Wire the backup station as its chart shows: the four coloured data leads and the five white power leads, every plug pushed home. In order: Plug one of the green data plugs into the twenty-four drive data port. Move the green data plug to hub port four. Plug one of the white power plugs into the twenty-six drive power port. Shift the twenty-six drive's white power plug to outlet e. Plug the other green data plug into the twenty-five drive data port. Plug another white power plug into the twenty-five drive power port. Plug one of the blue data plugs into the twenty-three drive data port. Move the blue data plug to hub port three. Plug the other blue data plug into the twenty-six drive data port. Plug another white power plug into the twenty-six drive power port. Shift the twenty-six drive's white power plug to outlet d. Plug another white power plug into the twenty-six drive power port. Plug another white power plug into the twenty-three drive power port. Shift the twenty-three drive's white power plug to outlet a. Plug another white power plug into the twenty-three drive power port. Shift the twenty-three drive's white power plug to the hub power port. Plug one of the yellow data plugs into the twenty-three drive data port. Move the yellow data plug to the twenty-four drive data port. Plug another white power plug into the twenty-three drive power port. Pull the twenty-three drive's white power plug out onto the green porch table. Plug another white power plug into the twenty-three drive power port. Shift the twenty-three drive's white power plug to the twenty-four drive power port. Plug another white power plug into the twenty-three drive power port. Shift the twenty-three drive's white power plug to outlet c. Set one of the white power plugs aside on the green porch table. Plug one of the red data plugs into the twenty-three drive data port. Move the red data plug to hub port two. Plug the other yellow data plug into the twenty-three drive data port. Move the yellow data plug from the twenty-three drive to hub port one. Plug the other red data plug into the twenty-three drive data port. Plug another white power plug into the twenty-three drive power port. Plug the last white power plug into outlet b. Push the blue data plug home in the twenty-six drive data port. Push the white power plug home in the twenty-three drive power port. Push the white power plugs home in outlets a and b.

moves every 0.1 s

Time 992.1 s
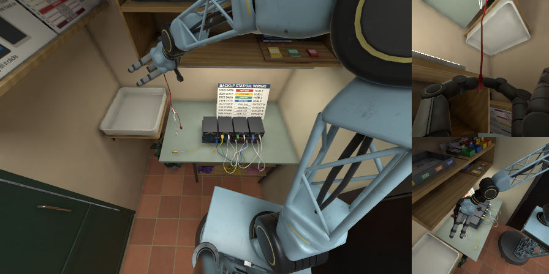C557 R446595410453567557423500436007t500485656i530626656m500514661r470626655e544506286

hold
hold
hold
hold
hold
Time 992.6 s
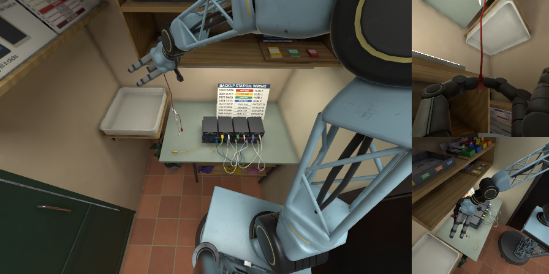C557 R446595410453567557423500436007t500485656i530626656m500514661r470626655e544506286

hold
hold
hold
hold
hold
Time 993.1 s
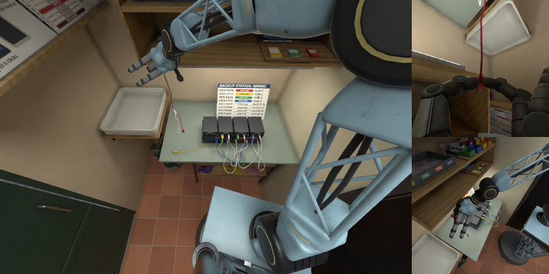C557 R446595410453567557423500436007t500485656i530626656m500515661r470626655e544506286

hold
hold
hold
hold
hold
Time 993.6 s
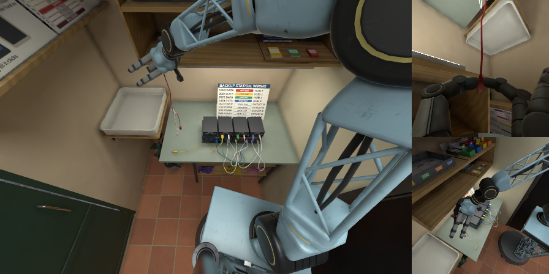C557 R446595410453567557423500436007t500485656i530626656m500514661r470626655e544506286

hold
hold
hold
hold
hold
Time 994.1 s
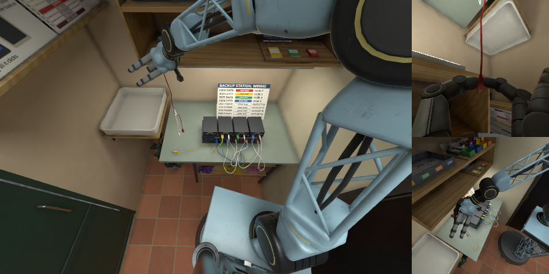C557 R446595410453567557423500436007t500485656i530626656m500514661r470626655e544506286

hold
hold
hold
hold
hold
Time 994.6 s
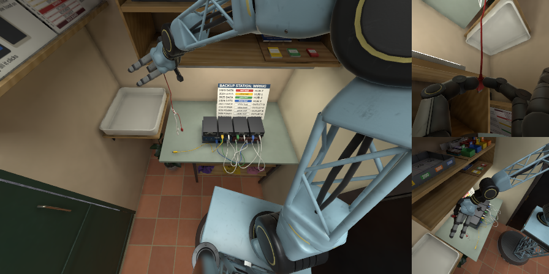C557 R446595410453567557423500436007t500485656i530626656m500514661r470626655e544506286

hold
hold
hold
hold
hold
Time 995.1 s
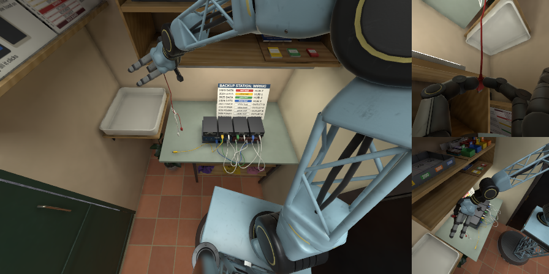C557 R446595410453567557423500436007t500485656i530626656m500514661r470626655e544506286

hold
hold
hold
hold
hold
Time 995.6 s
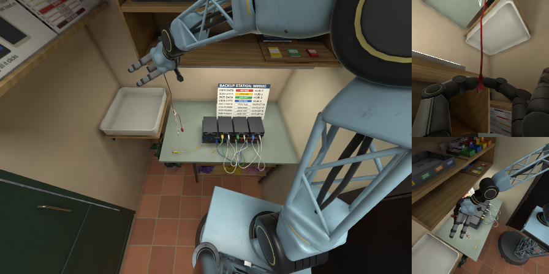C557 R446595410453567557423500436007t500485656i530626656m500514661r470626655e544506286

hold
hold
hold
hold
hold
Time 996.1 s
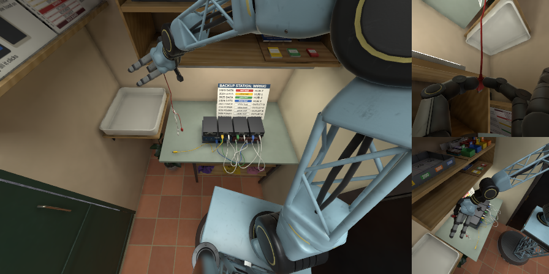C557 R446595410453567557423500436007t500485656i530626656m500514661r470626655e544506286

hold
R496502501
R492504502
R486506503500499500500
R483507504
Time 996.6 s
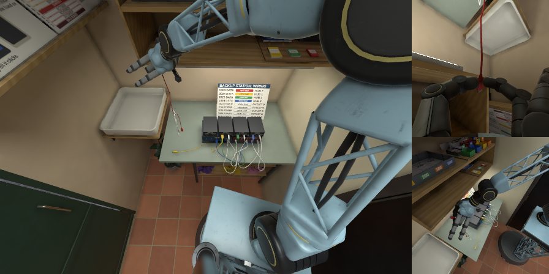C557 R443596411452567557423500436007t500485656i530626656m500514661r470626655e542506288

R480509505501499501500
R479511505501498501500
R479513505501498501500
R481515505501498501500
R485519503502498501500
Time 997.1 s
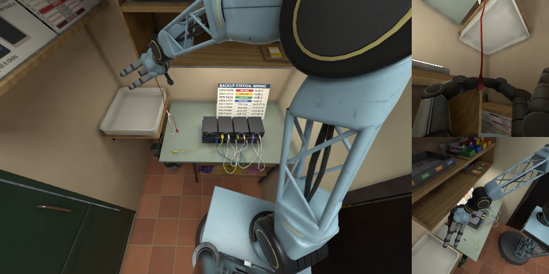C557 R432602414450566556425500434006t500485656i530626656m500514661r470626655e536510295

R491522502
R498524499501498501500
R504524497501498501500
R509523496
R511522494501499501500
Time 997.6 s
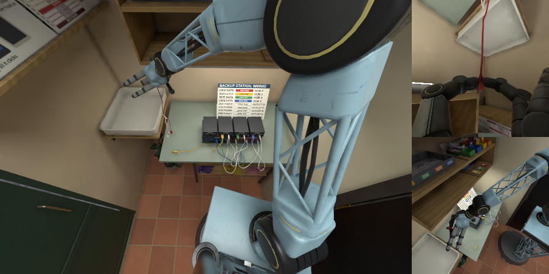C557 R431614414448564557427500432006t500485656i530626656m500514661r470626655e534513300

R513520492501499501500
R516519491
R518517489500499500500
R517516488
R518516490500499500500
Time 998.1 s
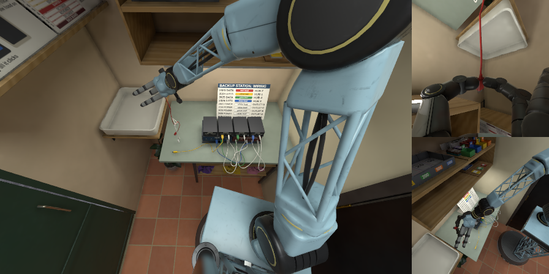C557 R439624409447563557428500431006t500485656i530626656m500515661r470626655e539512301

R517517490
R517518490
R516518489
R515518490500501500500
R515519491
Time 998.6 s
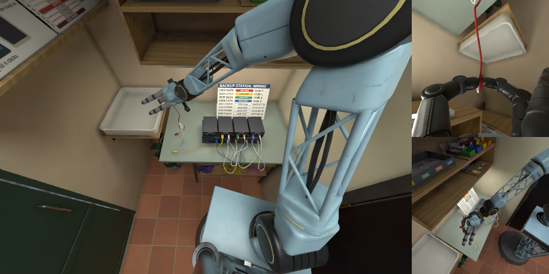C557 R448633404446563557428500431006t500485656i530626656m500515661r470626655e543512302

R513520491499501499500
R513521492498502499500
R512522492499502499500e496503505
R511523492499503499500
R511522493499503499500
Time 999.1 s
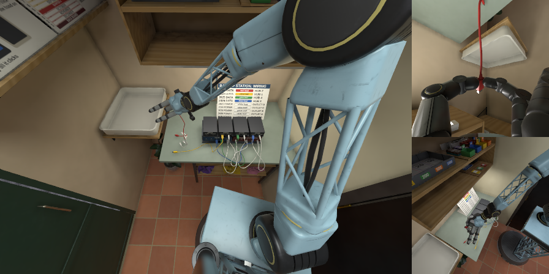C557 R454644400449564557426500433006t500485656i530626656m500515661r470626655e541514304

R510522493498503499500
R510522493498503498500
R510523493498504498500
R510523493498504498500
R510522493498504498500
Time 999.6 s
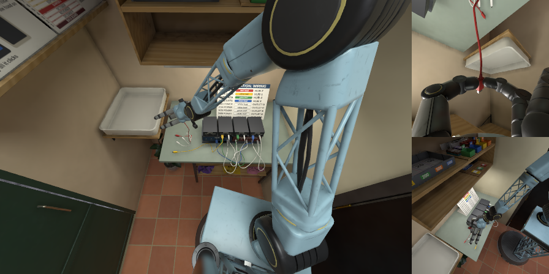C557 R459656397454567558422500438006t500485656i530626656m500515661r470626655e536516307

R510520493498504498500
R510519493498504498500
R509516494498503499500
R508514495498503499500
R507511497
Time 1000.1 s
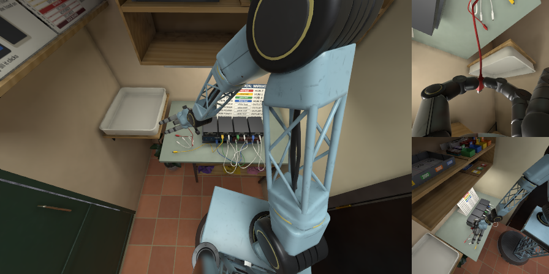C557 R464664394458570558418500442006t500485656i530626656m500515661r470626655e531518309

R504509496499502499500
R503505498
hold
hold
hold
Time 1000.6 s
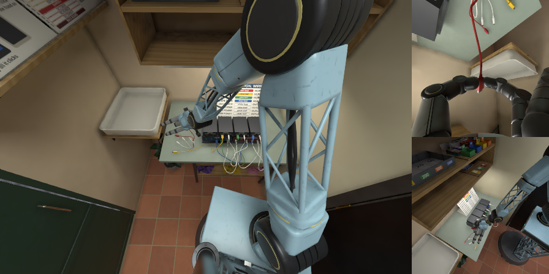C557 R465668393460571558417500444006t500485656i530626656m500515661r470626655e530518309

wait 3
R500500500
hold
hold
R500500500
hold
R501501500
R508508495497502500500
R515518490493505500500
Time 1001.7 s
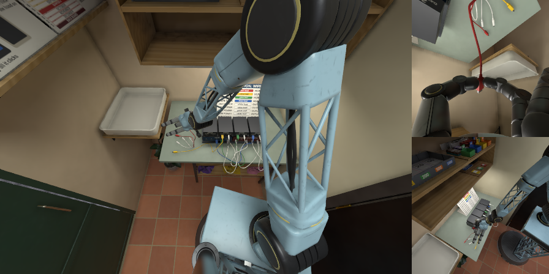C557 R467670392462572557416498446006t500485656i530626656m500515661r470626655e530519310

R523528485489509500500
R529536481485513501500e506509516
R534543479482515502500
R538548479481516502500
R539551482481516502500
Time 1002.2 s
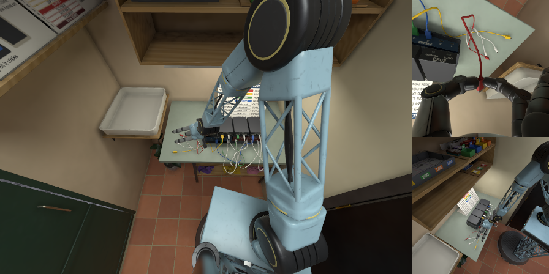C557 R481688383471584545407485467006t500485656i530626656m500515661r470626655e533524319

R538552486482516503500
R537552494484515503500
R534550502486514504500
R524544512488511503500
R516535520491509503500
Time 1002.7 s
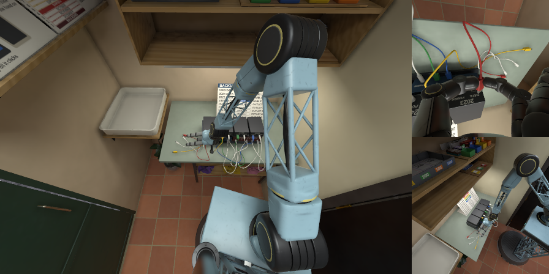C557 R499716382475593527403474499006t500485656i530626656m500515661r470626655e546541340

R507525522495505502500
R503518519
R501509512
R500503505
hold
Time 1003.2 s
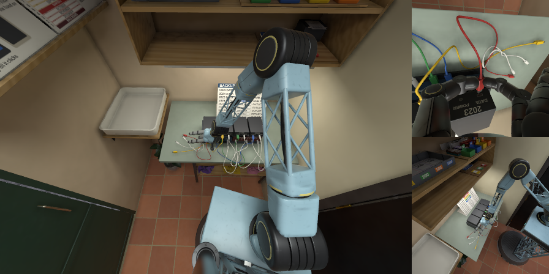C557 R501723389474593525404473502006t500485656i530626656m500515661r470626655e550550348

hold
hold
R500500501498499504500
R501500501497498508500
R503500503497498510500
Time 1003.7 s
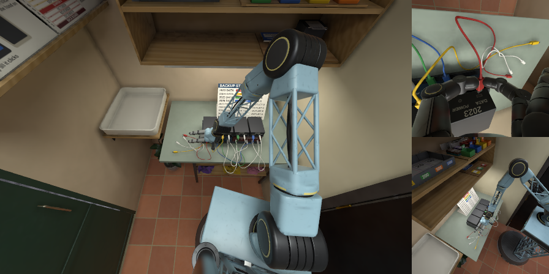C557 R501723389468592522406467502006t500485656i530626656m500515661r470626655e558552349

R502499503497497511500
R500499503496497512500
R502499504496497513500
R503500504496497514500
R502500504496497514500
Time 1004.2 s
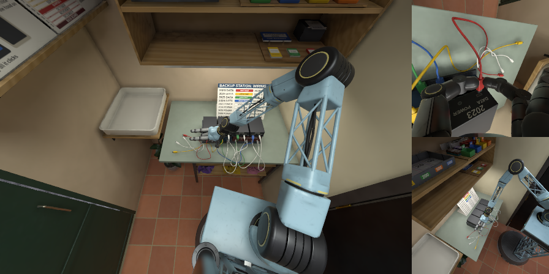C557 R500723390450585514414449500006t500485656i530626656m500515661r470626655e589566353

R501500504495497515500
R501500505495496516500
R502500504495496517500
R502500504495497517500e557561488
R501500503497498512500e538543490
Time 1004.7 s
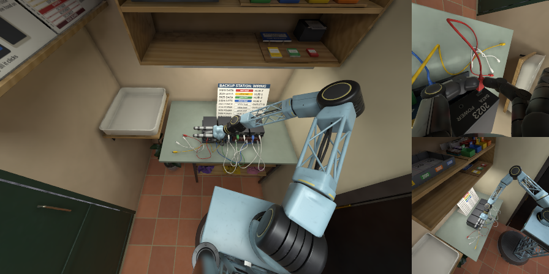C557 R500722392429570503430429501006t500485656i530626656m500515661r470626655e620591349

hold
hold
hold
hold
R500501501499499502500
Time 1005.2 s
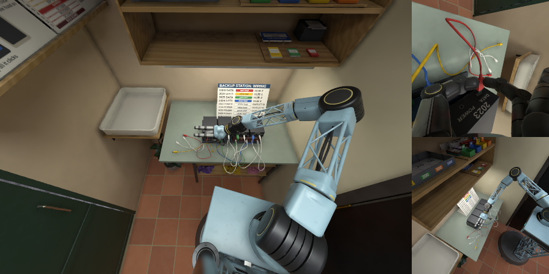C557 R500722392427568503432427500006t500485656i530626656m500515661r470626655e625597348

R500502502499498503500
hold
R501501501500499501500
hold
hold
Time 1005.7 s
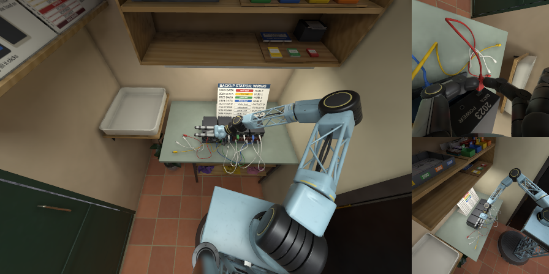C557 R500723393425566501434425499006t500485656i530626656m500515661r470626655e627601348

hold
R500500501501502499500
R499500502502503498500
R499500504
R499500505
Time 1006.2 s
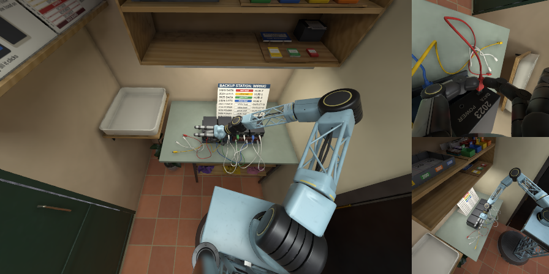C557 R500723394426568504432426500006t500485656i530626656m500515661r470626655e626599348

R500500506
R500500506
R500500505
hold
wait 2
R500500505
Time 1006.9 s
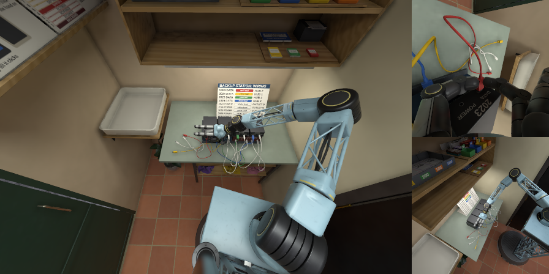C557 R500723395426568504432426500006t500485656i530626656m500515661r470626655e625600349

R500500506
R501500508
R501500509
R500500510
R500500509
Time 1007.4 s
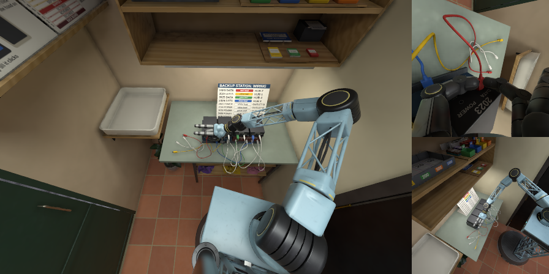C557 R500723397427568504432427500006t500485656i530626656m500515661r470626655e625599349

R500500509
R501500511
R501500513
R500500514
hold
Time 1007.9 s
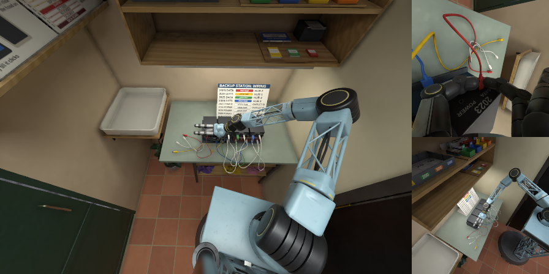C557 R500723398427568504432427500007t500485656i530626656m500515661r470626655e624599350

hold
R501500508
R501500505
R501500502
R501500500
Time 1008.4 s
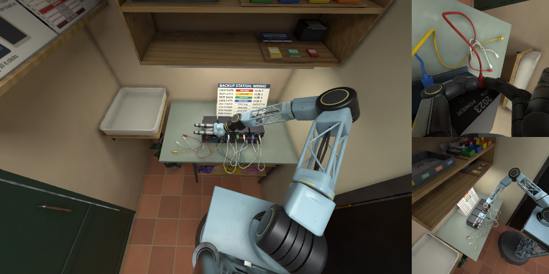C557 R500723398427568505431427500007t500485656i530626656m500515662r470626655e624599349

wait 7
Rt500511493m500481488
Rt500503498m500494497
Rt500499500m500501500
hold
Rt500499500
Rt500498500m500502500
R500501500t500496500m500504500
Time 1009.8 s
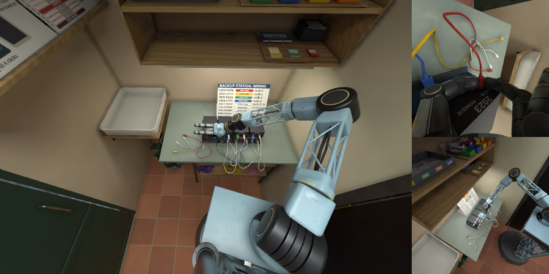C557 R500723398427568504432427500010t500483656i530626656m500516662r470626655e624599349

Rt500492500m500507499
Rt500491501i500499501m500508499r500499501
hold
Rm500503499
Rt500498501r500499501
hold
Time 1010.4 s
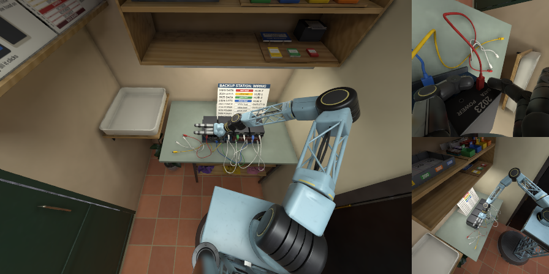C557 R500723398427568504431427500027t500474657i530625657m500524660r470626656e624599349

hold
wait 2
R500500499500500499500
R500499499499500493500
R500498499499499486500e457453511
R501494498500499482500
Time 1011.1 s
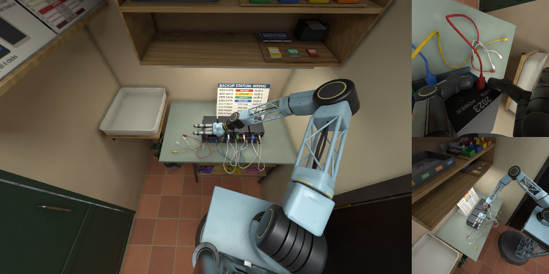C557 R500723398434575504425434500027t500474658i530625657m500524660r470625657e615589352

R502491497500500482500e436438506
R503487496500500481500e431437500
R504485496500499480500
R502482495500499480500
R500480494500500481500e426450486
